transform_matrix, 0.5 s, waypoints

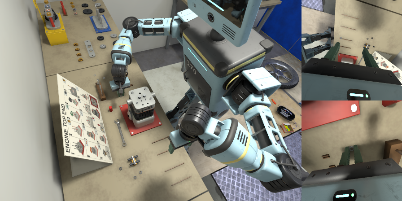R 478 -184 12, 0 1 -100, 100 0 0, 14. L 396 331 277, 0 0 -100, 100 1 0, 70. Base. Camera 653 502 920, -30 -51 -81, -91 40 8
right matrix: 0.004 1.000 0.000 0.478 1.000 -0.004 0.006 -0.184 0.006 0.000 -1.000 0.012; gripper: 0.014
left matrix: -0.008 1.000 0.003 0.396 1.000 0.008 -0.003 0.331 -0.003 0.003 -1.000 0.277; gripper: 0.070
base: 0.000 0.000 0.000

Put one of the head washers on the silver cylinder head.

right matrix: 0.005 1.000 -0.004 0.477 1.000 -0.005 0.005 -0.177 0.005 -0.004 -1.000 0.080; gripper: 0.000
left matrix: -0.007 1.000 0.003 0.397 1.000 0.007 -0.003 0.330 -0.003 0.003 -1.000 0.277
